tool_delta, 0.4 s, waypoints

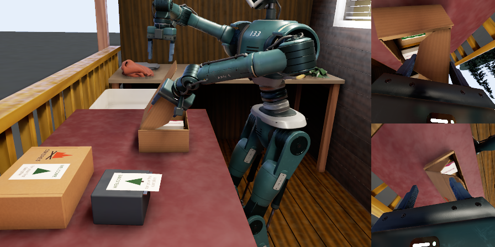R -103 164 1308, -7 100 -2, 97 6 -25, 78. L -69 307 1053, -44 64 62, -84 -53 -5, 77. Base. Camera 476, 0 33 94, 100 -1 0

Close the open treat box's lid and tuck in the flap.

R380529507493502467500 L500498502501500500496 B500500500
